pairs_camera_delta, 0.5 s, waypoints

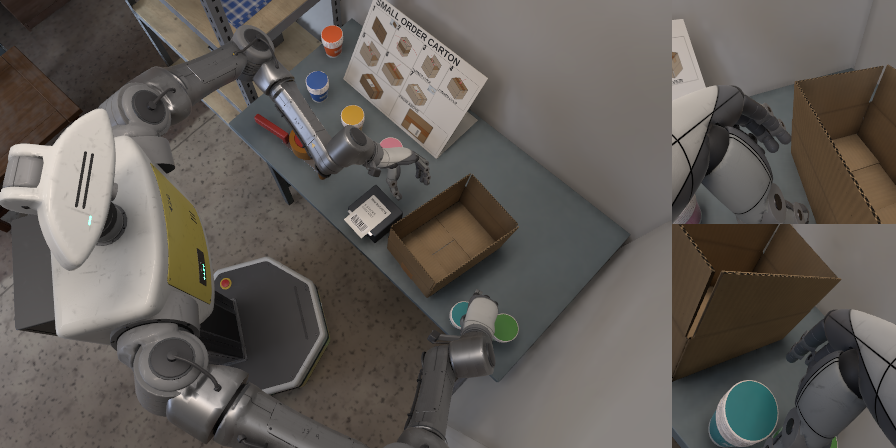R 336 223 1199, 11 26 96, 44 -88 19, 65, tips 10 -5 134, 16 106 136, 7 47 80, -11 43 71. L 199 -96 1257, 36 69 63, -82 55 -14, 64, tips 12 -11 134, 25 -91 136, 7 -91 135, -12 -91 131. Base. Camera 1374, -7 -32 -95

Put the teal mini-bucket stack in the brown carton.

R: position x=+3 y=+18 z=+68 grip=+1 thumb thumb_x=+0 thumb_y=+0 thumb_z=+0 index index_x=+0 index_y=+0 index_z=+0 middle middle_x=+0 middle_y=+0 middle_z=+0 ring ring_x=+0 ring_y=+0 ring_z=+0 | L: position x=+0 y=+0 z=+0 grip=+1 thumb thumb_x=+0 thumb_y=+0 thumb_z=+0 index index_x=+0 index_y=+0 index_z=+0 middle middle_x=+0 middle_y=+0 middle_z=+0 ring ring_x=+0 ring_y=+0 ring_z=+0 | base forward=+0 left=+0 turn_left=+0.0
